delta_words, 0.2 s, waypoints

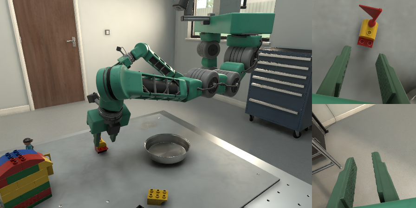R -279 242 1239, -81 50 -30, -35 0 94, 27. L -164 339 596, -27 88 39, 82 0 57, 43. Base. Camera 399, 0 34 94, 100 0 0

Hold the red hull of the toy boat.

R down 1 tipright 1 L left 10 down 20 away 10 ccw 1 B500500500
